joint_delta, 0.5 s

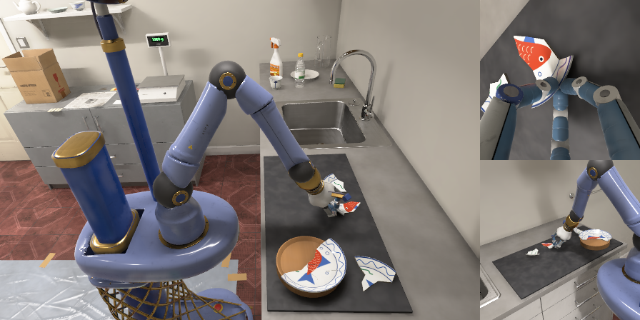R joints -36 32 -33 125 105 24 68, 551 111 32, 49 23 -84, -76 -36 -55, 2, tips 0 -11 146, 7 5 146, -6 5 145. Torso joints 579. Base. Camera 325 -633 767, -9 81 -57, 100 5 -7

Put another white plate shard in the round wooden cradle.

R503475503498442487550498t500508496i494494496m505495496
